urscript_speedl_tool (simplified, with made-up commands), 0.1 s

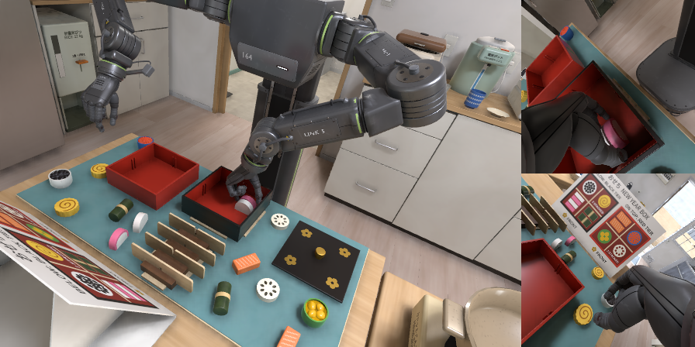R -319 409 678, 0 100 0, -30 0 -95, 14, tips 13 21 105, 13 58 106, 5 37 62, -8 34 55, -18 33 50. L 52 515 589, 33 93 -18, 82 -37 -43, 35, tips 13 -7 105, 12 -72 106, 5 -37 63, -8 -34 55, -18 -33 50. Base. Camera 1281, 10 59 80, 99 -17 0

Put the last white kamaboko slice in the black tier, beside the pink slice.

right: speedl(in_tool([0.087, 0.075, 0.000, -0.14, 0.13, -0.11]), a=5)
right: rq_move(149)
right: set_thumb([-0.001, -0.024, 0.001])
right: set_index([0.001, 0.038, 0.000])
right: set_middle([0.000, 0.000, 0.000])
right: set_ring([0.000, 0.000, 0.000])
right: set_little([0.000, 0.000, 0.000])
left: speedl(in_tool([0.002, 0.035, -0.076, 0.00, 0.00, 0.00]), a=5)
left: rq_move(141)
left: set_thumb([0.000, 0.000, 0.000])
left: set_index([0.000, 0.000, 0.000])
left: set_middle([0.000, 0.000, 0.000])
left: set_ring([0.000, 0.000, 0.000])
left: set_little([0.000, 0.000, 0.000])
set_base([0.000, 0.000, 0.00])
